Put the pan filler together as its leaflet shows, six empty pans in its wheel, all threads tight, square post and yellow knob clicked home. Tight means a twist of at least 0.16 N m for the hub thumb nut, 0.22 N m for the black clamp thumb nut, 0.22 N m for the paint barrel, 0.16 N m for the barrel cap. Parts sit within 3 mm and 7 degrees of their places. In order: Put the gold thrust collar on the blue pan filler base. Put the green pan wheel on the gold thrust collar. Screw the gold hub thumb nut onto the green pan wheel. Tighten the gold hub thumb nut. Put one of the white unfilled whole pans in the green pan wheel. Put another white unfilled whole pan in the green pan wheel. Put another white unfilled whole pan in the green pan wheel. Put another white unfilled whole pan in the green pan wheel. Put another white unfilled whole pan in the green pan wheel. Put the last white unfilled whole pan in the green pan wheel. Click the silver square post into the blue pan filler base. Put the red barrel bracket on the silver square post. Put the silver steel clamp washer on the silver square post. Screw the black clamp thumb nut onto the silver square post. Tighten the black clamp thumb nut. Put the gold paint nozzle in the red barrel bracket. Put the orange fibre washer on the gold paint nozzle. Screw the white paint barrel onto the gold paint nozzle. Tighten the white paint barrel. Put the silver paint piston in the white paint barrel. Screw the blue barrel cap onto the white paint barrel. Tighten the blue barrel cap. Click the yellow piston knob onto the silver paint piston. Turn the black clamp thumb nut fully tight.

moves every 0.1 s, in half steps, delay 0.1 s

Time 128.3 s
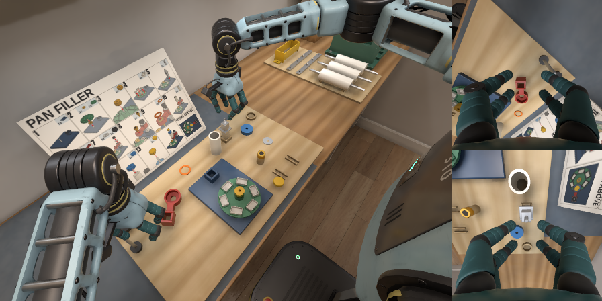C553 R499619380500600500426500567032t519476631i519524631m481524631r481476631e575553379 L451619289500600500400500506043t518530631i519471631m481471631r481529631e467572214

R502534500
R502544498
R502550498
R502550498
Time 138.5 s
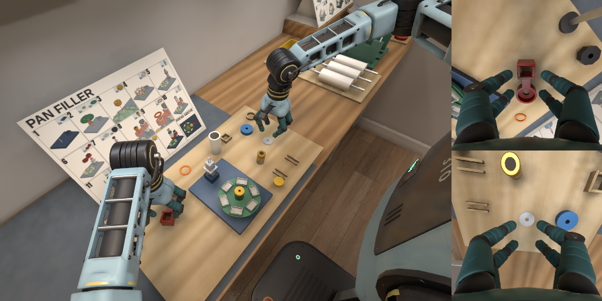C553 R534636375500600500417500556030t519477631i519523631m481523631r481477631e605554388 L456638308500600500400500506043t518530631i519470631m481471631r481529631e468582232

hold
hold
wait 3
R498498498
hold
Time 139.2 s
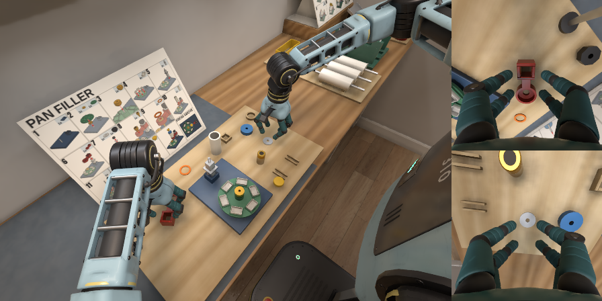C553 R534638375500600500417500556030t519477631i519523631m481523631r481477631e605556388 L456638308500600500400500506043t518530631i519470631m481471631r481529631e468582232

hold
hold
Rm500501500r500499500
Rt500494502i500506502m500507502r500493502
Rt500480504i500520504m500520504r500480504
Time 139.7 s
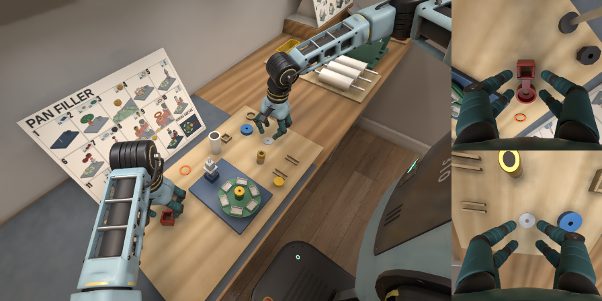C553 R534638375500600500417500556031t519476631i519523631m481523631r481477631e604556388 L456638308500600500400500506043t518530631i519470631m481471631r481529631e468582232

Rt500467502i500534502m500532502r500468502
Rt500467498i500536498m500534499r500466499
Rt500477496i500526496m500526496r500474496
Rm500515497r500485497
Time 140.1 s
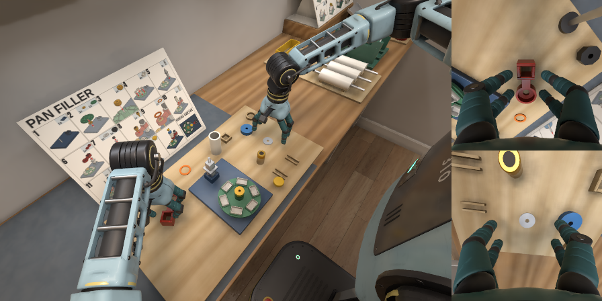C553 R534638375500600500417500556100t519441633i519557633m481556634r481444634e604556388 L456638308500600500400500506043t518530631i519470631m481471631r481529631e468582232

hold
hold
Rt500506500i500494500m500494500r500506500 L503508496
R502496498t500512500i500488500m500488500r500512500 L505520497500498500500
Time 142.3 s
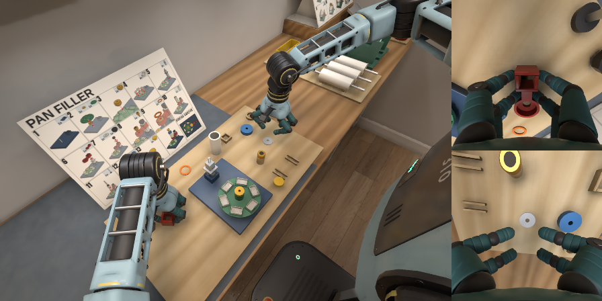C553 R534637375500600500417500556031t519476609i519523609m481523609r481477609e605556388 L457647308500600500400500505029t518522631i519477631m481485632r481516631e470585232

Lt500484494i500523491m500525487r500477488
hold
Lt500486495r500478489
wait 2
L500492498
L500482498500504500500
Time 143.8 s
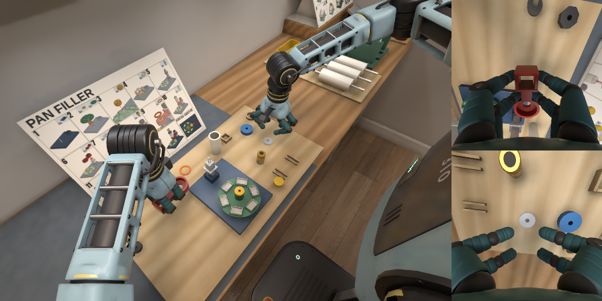C553 R534637375500600500417500556031t519476609i519523609m481523609r481477609e605556388 L459627310500600500421500561026t518521630i519479630m481486631r481514630e466578233

L540440531500578500500
L544446534500580500500
L549454537498580500500
L553462540498580500500
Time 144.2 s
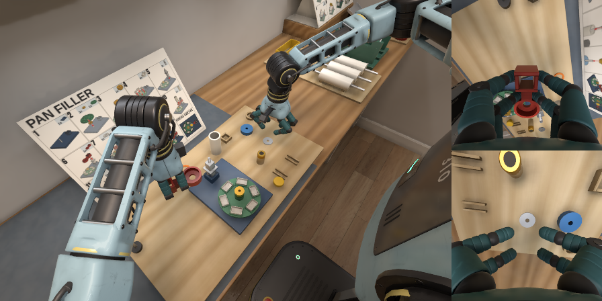C553 R534637375500600500417500556031t519476609i519523609m481523609r481477609e605556388 L466617315499600500459500591026t518521630i519479630m481486631r481514630e465574239

L556470544500578498500
L558476547500578498500
L560482547500578498500
L560488545500580500500
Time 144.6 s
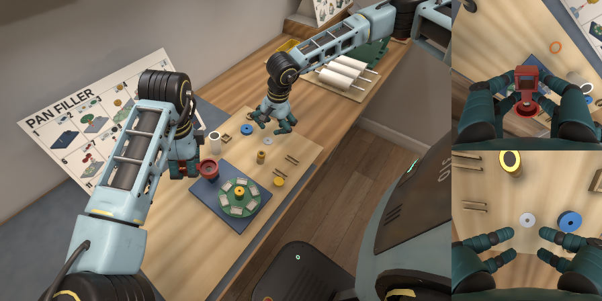C553 R534637375500600500417500556031t519476609i519523609m481523609r481477609e605555388 L476612323500600500506500600026t518521630i519479630m481486631r481514630e466571248

L560494545502580500500
L556502543502578500500
L542520531500566498500
L526536520500550498500
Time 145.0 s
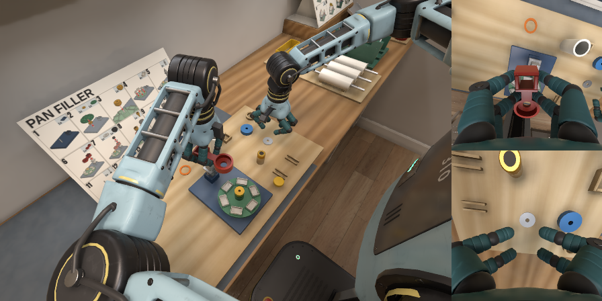C553 R534637375500600500417500556031t519476609i519523609m481523609r481477609e605555388 L486612331499600500551501586026t518521630i519479630m481486631r481514630e469570257

L512532509502530498500
L504518501502514500500
hold
L501498496
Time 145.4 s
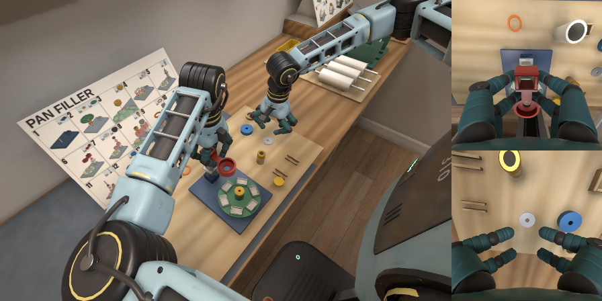C553 R534637375500600500417500556031t519476609i519523609m481523609r481477609e605555388 L488617334500600500566500575026t518521630i519479630m481486631r481514630e470571260

hold
hold
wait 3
L500506500488500499500
L501514504478502499500
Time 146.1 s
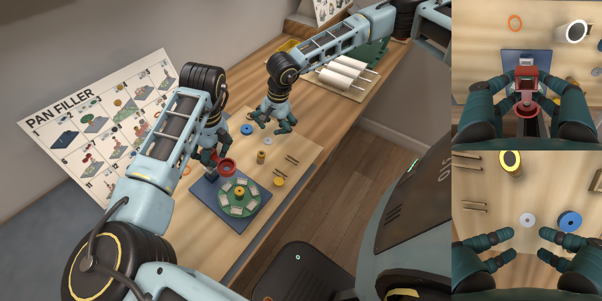C553 R534637375500600500417500556031t519476609i519523609m481523609r481477609e605556388 L488617333500600500566500575026t518521630i519479630m481486631r481514630e470571260

L500522508470502498500
L500522508469504500500e530482560
L499518504478502499500e522480543
L500512500
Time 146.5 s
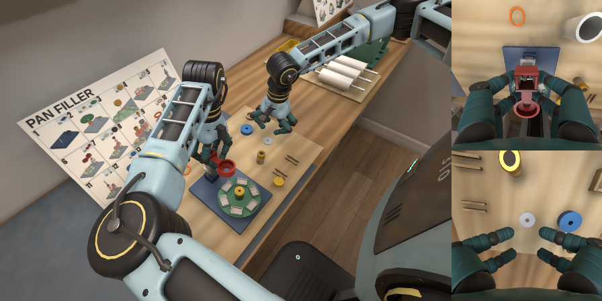C553 R534637375500600500417500556031t519476609i519523609m481523609r481477609e605556388 L488621335501598482567513573026t518521630i519479630m481486631r481514630e474570268

L502506492
L501502488502500500500
L501502486510500502500
L500504490518500502500
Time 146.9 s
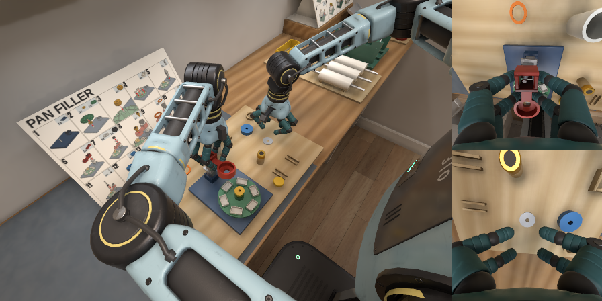C553 R534637375500600500417500556031t519476609i519523609m481523609r481477609e605556388 L488622334500598480567515573026t518521630i519479630m481486631r481514630e475568270

L500506492522500501500
L500508492522500501500
L501506494520500500500i500523490
L501506496518500502500
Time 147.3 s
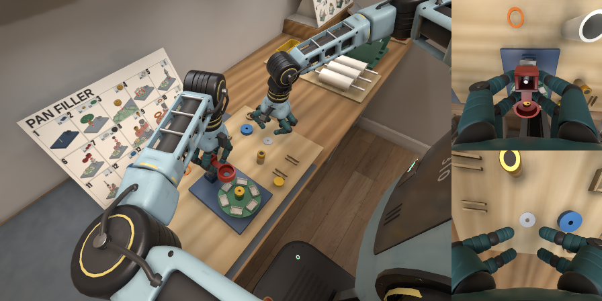C553 R534637375500600500417500556031t519476609i519523609m481523609r481477609e605556388 L488624333499600493567506574026t518521630i519479630m481486631r481514630e472570263

L500502498512500501500
L500500498
hold
hold
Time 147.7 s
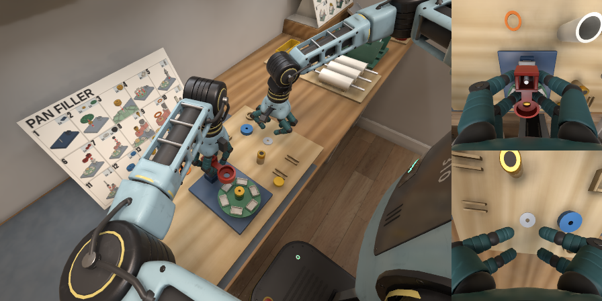C553 R534637375500600500417500556031t519476609i519523609m481523609r481477609e605556388 L488624333499600499567501574026t518521630i519479630m481486631r481514630e470571259

L500508498
L500518498
L500526498
L500526498
L500520498
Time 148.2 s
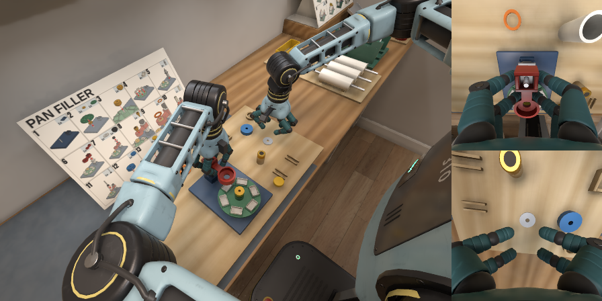C553 R534637375500600500417500556031t519476609i519523609m481523609r481477609e605556388 L488627333499600499567501574026t518521630i519479630m481486631r481514630e470572259

L500512498
hold
hold
R493514492 Lt500490497i500518494m500519492r500484493
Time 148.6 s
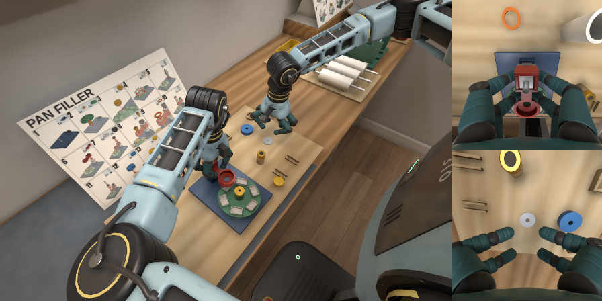C553 R534637375500600500417500556031t519476609i519523609m481523609r481477609e605556388 L488629333499600499567501574026t518521630i519479630m481486631r481514630e471573259

R488528487 Lt500496499i500506498m500506498r500494498
R489540485 Lt500501500i500499500m500499500r500501500
R494542491 Lt500503500i500497500m500497500r500503500
R499530496 L500500498t500505500i500495500m500495500r500505500
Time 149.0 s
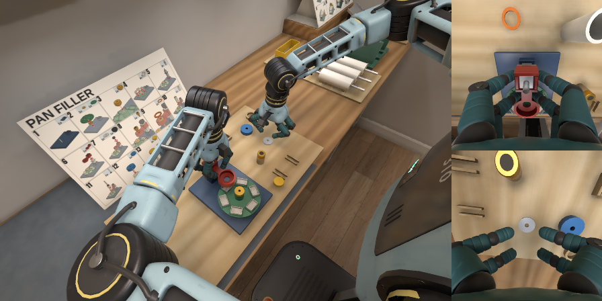C553 R532641373500600500417500556031t519476609i519523609m481523609r481477609e602557387 L488629333499600499567501574028t518522630i519477630m481485631r481515631e471573259

L500492498t500507500i500493500m500487499r500512500
R501504496 L502470498t500504500i500496500m500489499r500510500
L499446496500496500500t500502501m500491500r500508501
L484422488500476500500m500496500r500504500
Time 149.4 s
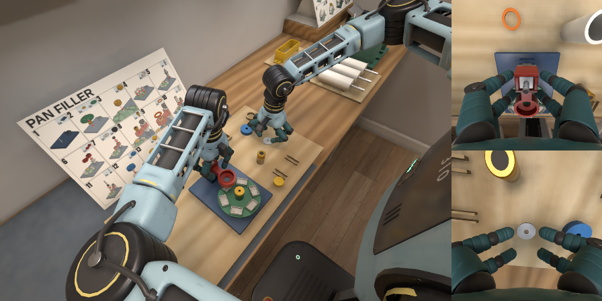C553 R532645373500600500417500556031t519476609i519523609m481523609r481477609e601559387 L488628333499600499567501574041t518528630i519472631m481475631r481525631e470573259

R500498498 L462414478500454500500
L430434463500434500500
L405464447500424500500
L386488437500418500500
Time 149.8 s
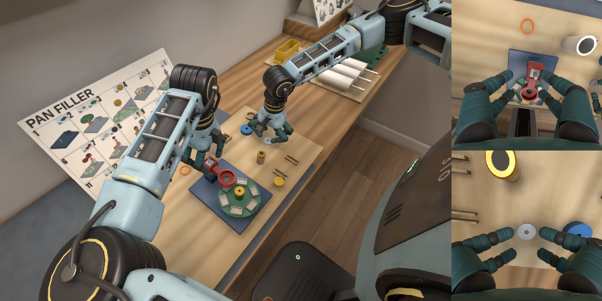C553 R532645373500600500417500556031t519476609i519523609m481523609r481477609e601559387 L482615331499600500549501587041t518529631i519471631m481471631r481529631e468568256

L381498434500418500500
L381500434500418500500
L383500435500418502500
L383508436500416502500
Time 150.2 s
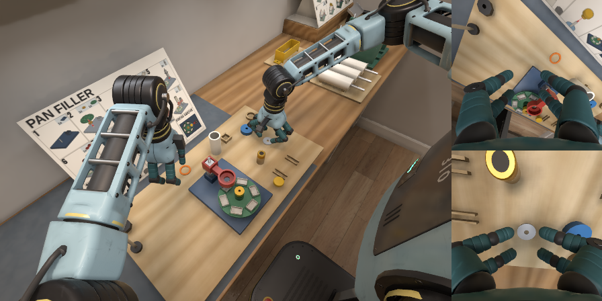C553 R532645373500600500417500556031t519476609i519523609m481523609r481477609e601559387 L462614320500600500502500600041t518529631i519471631m481471631r481529631e464567244

L385520437500418502500
L394544441500418502500
L407566448500418502500
L429590460500418502500
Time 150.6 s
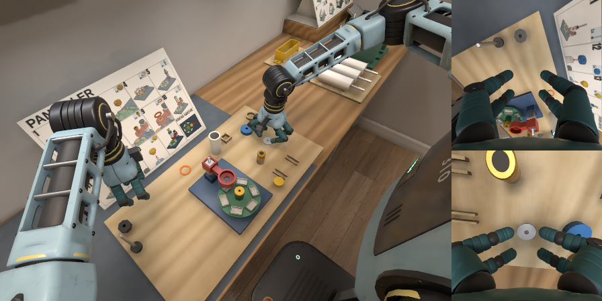C553 R532645373500600500417500556031t519476609i519523609m481523609r481477609e601559387 L441617309501600500453501588041t518529631i519471631m481471631r481529631e463567236

L450602473500418502500
L475596484500418502500
L489576492502422502500
L498546498502446502500
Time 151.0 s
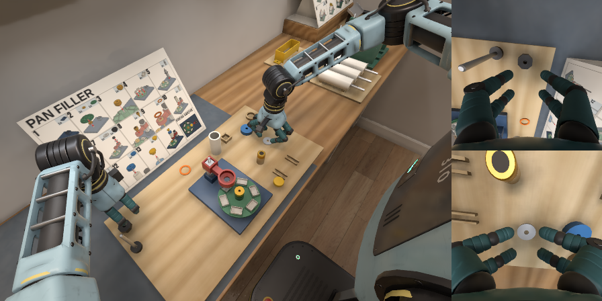C553 R532645373500600500417500556031t519476609i519523609m481523609r481477609e601559387 L431633304501600499416501554041t518529631i519471631m481471631r481529631e464572236

hold
L504504501500492502500
hold
hold
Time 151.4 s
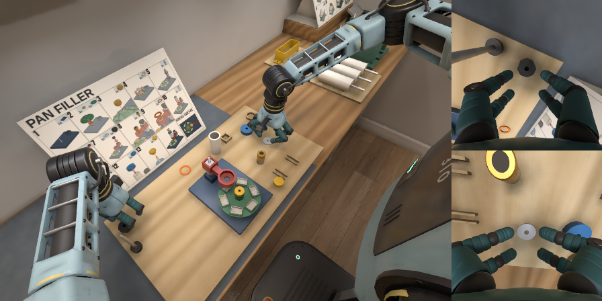C553 R532645373500600500417500556031t519476609i519523609m481523609r481477609e601559387 L430639304501600500406500533041t518529631i519471631m481471631r481529631e465575236

hold
hold
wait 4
R502506498
R502516500
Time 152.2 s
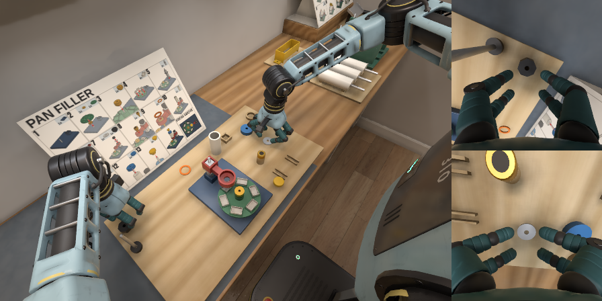C553 R532645373500600500417500556031t519476609i519523609m481523609r481477609e601559387 L430639304500600500406500533041t518529631i519471631m481471631r481529631e465575236

R502528500
R502534500
R502532498
R502524498
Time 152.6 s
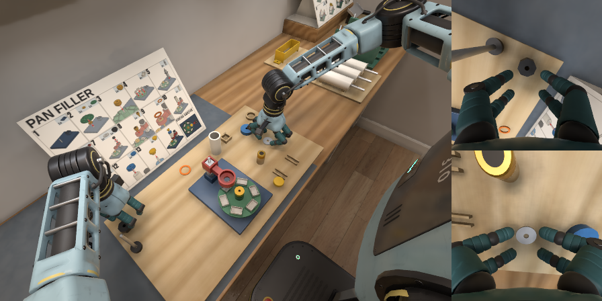C553 R532650373500600500417500556031t519476609i519523609m481523609r481477609e600561387 L430639304500600500406500533041t518529631i519471631m481471631r481529631e465575236

hold
hold
hold
Rm500501500
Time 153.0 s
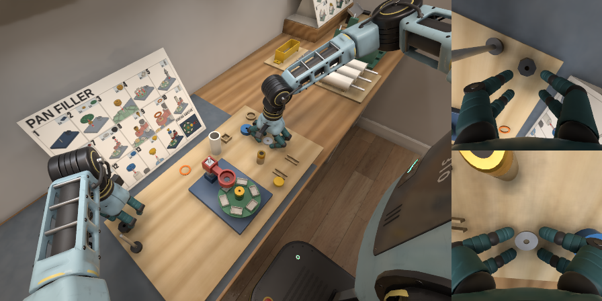C553 R532652373500600500417500556031t519476609i519523609m481523609r481477609e599562387 L430639304500600500406500533041t518529631i519471631m481471631r481529631e465575236

hold
Rr500499500
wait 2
Rt500505500i500495500m500495500r500505500
hold
Rt500505500i500495500
Rt500505500i500495500m500495500r500505500
Rt500505500i500495500m500495500r500505500
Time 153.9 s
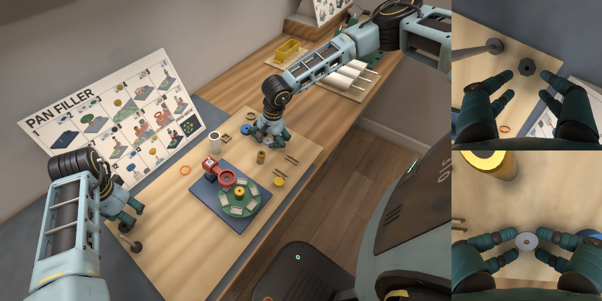C553 R532653373500600500417500556022t519481609i519519609m481519609r481481609e599562387 L430639304500600500406500533041t518529631i519471631m481471631r481529631e465575236

Rt500505500i500495500m500495500r500505500
Rt500505500i500495500m500495500r500505500
Rt500505500i500495500m500495500r500505500
Rt500505500i500495500m500495500r500505500
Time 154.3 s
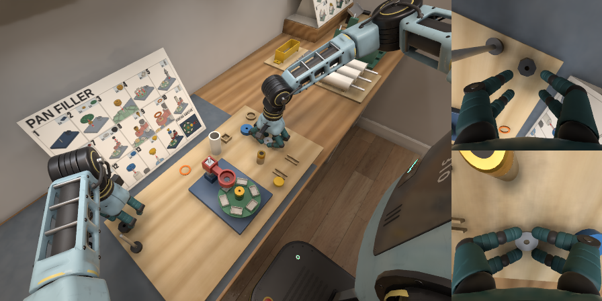C553 R532653373500600500417500556010t519487609i519513609m481514609r481486609e599562387 L430639304500600500406500533041t518529631i519471631m481471631r481529631e465575236

Rt500505500i500495500m500500501r500500501
Rt500505500i500495501
Ri500499500m500499499r500501499
R502502500t500501498i500498498m500496498r500504498
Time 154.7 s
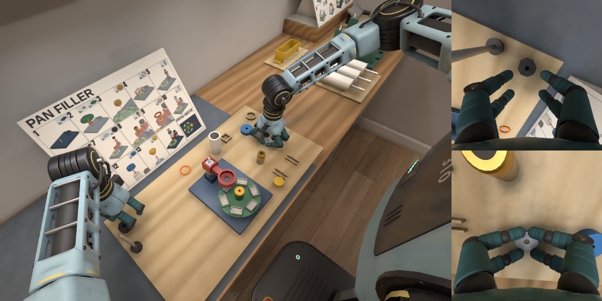C553 R532652373500600500417500556001t519492610i519509610m481513610r481488610e599562387 L430639304500600500406500533041t518529631i519471631m481471631r481529631e465575236

Rt500501497i500497496m500495496r500506496
hold
Rm500495497
Rr500506497
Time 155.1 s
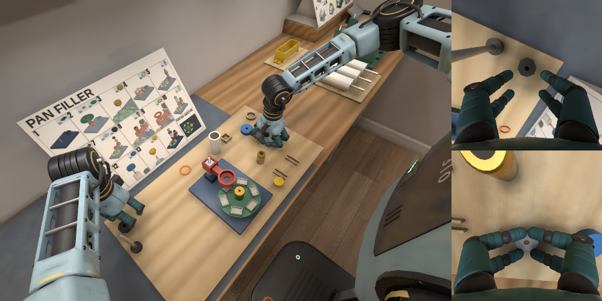C553 R532652373500600500417500556000t519493608i519509609m481513609r481488610e599562387 L430639304500600500406500533041t518529631i519471631m481471631r481529631e465575236

hold
hold
R502494498
R502488498
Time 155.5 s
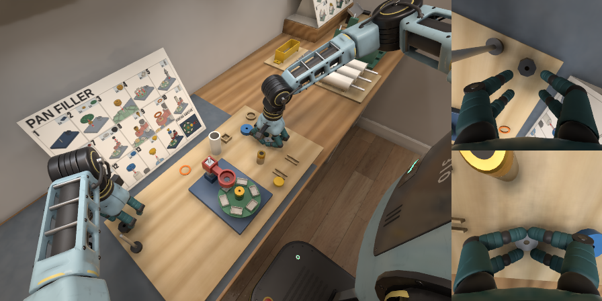C553 R532652373500600500417500556000t519493608i519509608m481513609r481488610e599562387 L430639304500600500406500533041t518529631i519471631m481471631r481529631e465575236

R502480498i500497499r500505497
R502474498500498500500t500501500i500498499m500496498
R500460498500492500500
R497442495500484500500
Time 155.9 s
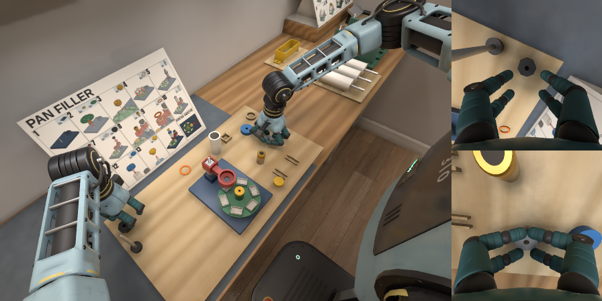C553 R532649373500600500417500555000t519493608i519509608m481513610r481487610e600561387 L430639304500600500406500533041t518529631i519471631m481471631r481529631e465575236

R484418487500478500500
R472400476500476498500
R453396460500476498500i500497498m500495497e456458495
R438404446500476498500t500501499r500506496e437460489 Le501500504
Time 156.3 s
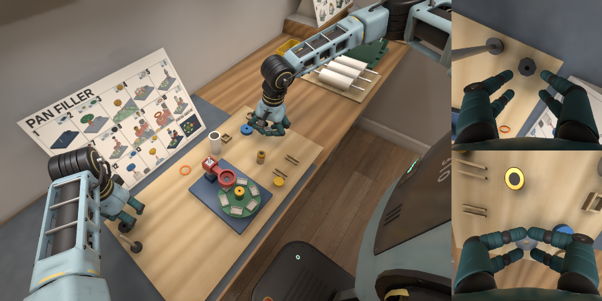C553 R529635370500600500410500545000t519493608i519509609m481513610r481488610e600556387 L430639304500600500406500533041t518529631i519471631m481471631r481529631e465575236

R424422435500476500500e420470481
R415436427500476500500e408480472
R408452421500476500500t500500499i500498499m500496498r500505497e400486463
R405464419500476500500e394488451
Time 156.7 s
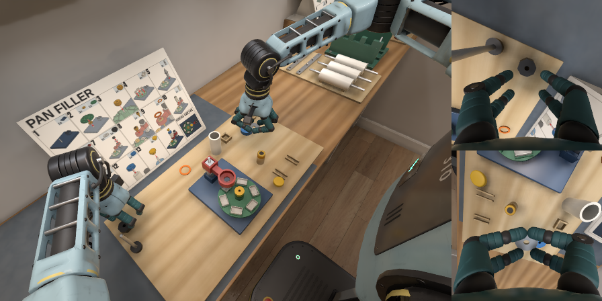C553 R515621360500600500405500531000t519493608i519509608m481513610r481487610e588550385 L430639304500600500406500533041t518529631i519471631m481471631r481529631e465574236

R403474416500476500500
R403482416500476502500t500501500m500495497
R403490418500478502500i500497498r500506496
R410500424500478502500
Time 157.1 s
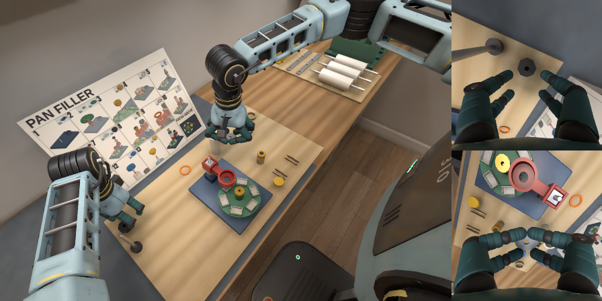C553 R497617345501600500401501517000t519493608i519508608m481512610r481487610e569549375 L430639304500600500406500533041t518529631i519471631m481471631r481529631e465575236

R433518441500478502500
R457532462499480504500
R481528484
hold
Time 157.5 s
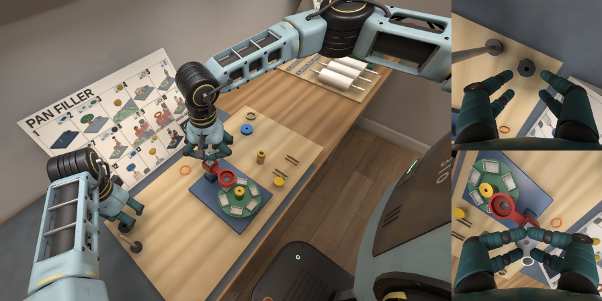C553 R486620335501600500400501504000t519493608i519508608m481512610r481487610e556552363 L430639304500600500406500533041t518529631i519471631m481471631r481529631e465575236

R502504500502498502500m500496497
Ri500498499r500505497
hold
hold
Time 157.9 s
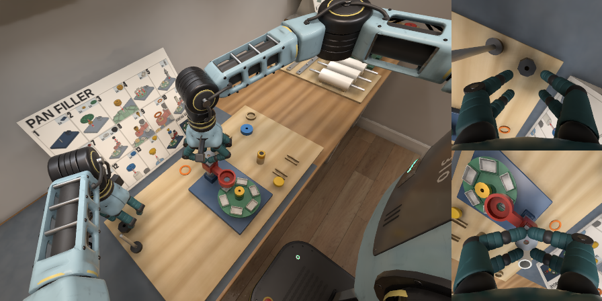C553 R485621335500600500400500503000t519493608i519509608m481512610r481487610e556553363 L430639304500600500406500533041t518529631i519471631m481471631r481529631e465575236

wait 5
R504498501
R506500501
hold
hold
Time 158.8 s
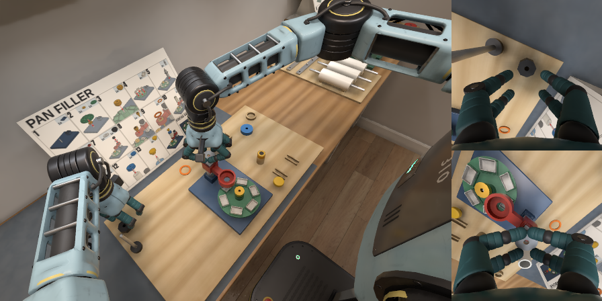C553 R485621335500600500400500503000t519493608i519509609m481512610r481487610e556553363 L430639304500600500406500533041t518529631i519471631m481471631r481529631e465575236

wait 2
R504502501
R504506501
R504508501
R504510501
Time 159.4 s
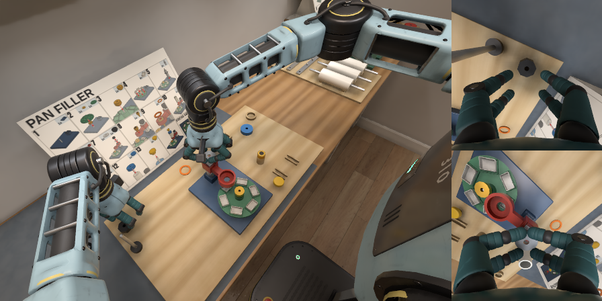C553 R485622336500600500400500503000t519493608i519509609m481512610r481487610e556553363 L430639304500600500406500533041t518529631i519471631m481471631r481529631e465575236

R504510499
R504510499
R504508499
hold
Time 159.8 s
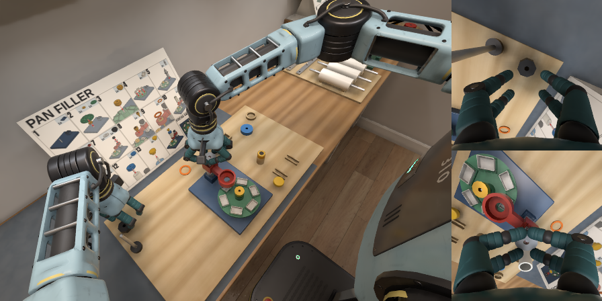C553 R486624336500600501400500503000t519493608i519508608m481512609r481487610e556554363 L430639304500600500406500533041t518529631i519471631m481471631r481529631e465575236

R504506501i500498499r500505496
Rm500496499r500506496
hold
hold
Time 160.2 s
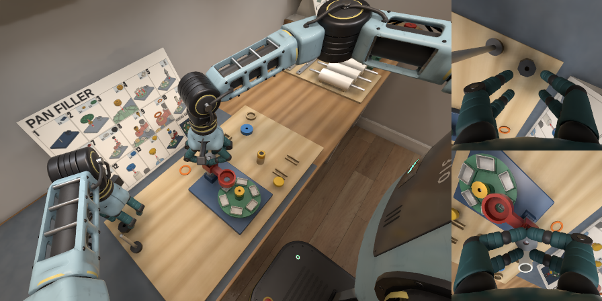C553 R486624335500600500400500503000t519493608i519507607m481511607r481488610e556554363 L430639304500600500406500533041t518529631i519471631m481471631r481529631e465575236

R504492501
R504482501
R504480501
Ri500499500m500498499r500505497
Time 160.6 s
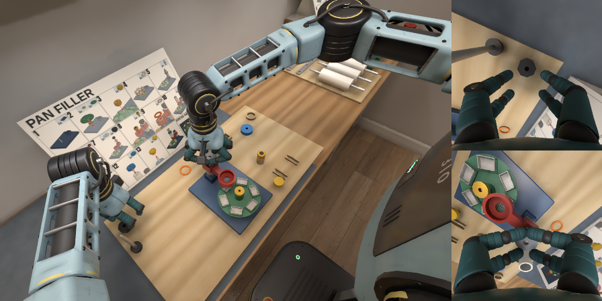C553 R486623336500600500400500503000t519493608i519507608m481511608r481487611e556554363 L430640304500600500406500533041t518529631i519471631m481471631r481529631e465575236

hold
hold
R502498500
hold
hold
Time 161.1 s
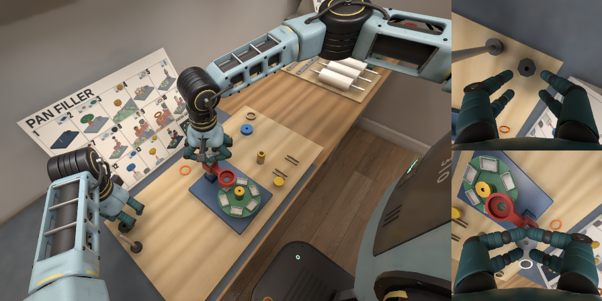C553 R486622336500600500400500503000t519493608i519507608m481511608r481487611e556553363 L430639304500600500406500533041t518529631i519471631m481471631r481529631e465575236

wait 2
R502498500504500491500
R500500500506500481500
R500500498507500475500
R501500496507500477500
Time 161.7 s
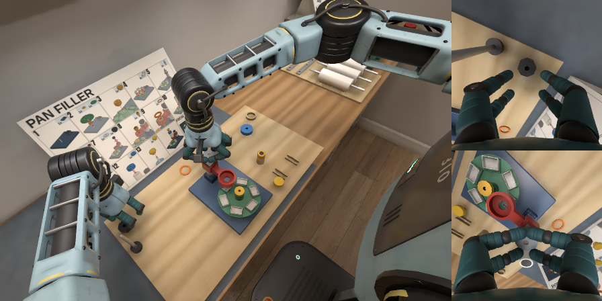C553 R486622336507600502400507503000t519493608i519507608m481511608r481487611e554553360 L430639304500600500406500533041t518529631i519471631m481471631r481529631e465575236

R502498498505500485500
hold
R504498501
hold
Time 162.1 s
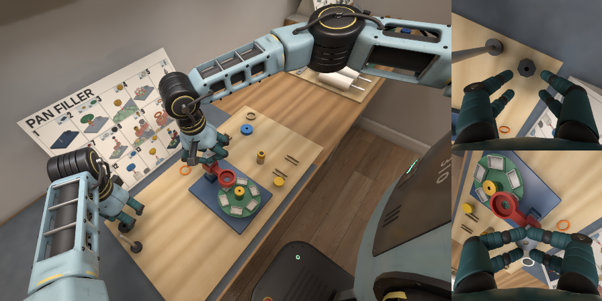C553 R486622335516599505401516503000t519493608i519507608m481511608r481487611e550554354 L430639304500600500406500533041t518529631i519471631m481471631r481529631e465575236

R502498498500500500500
hold
hold
hold
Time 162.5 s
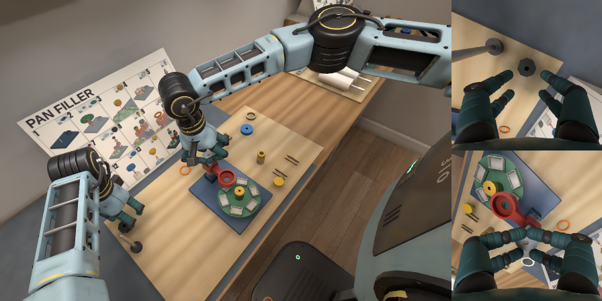C553 R485621335516599505401516503000t519493608i519507608m481511608r481487611e549554354 L430639304500600500406500533041t518529631i519471631m481471631r481529631e465575236

hold
R504500501
R504502499500500498500
R504506499
R502510498
R502510500
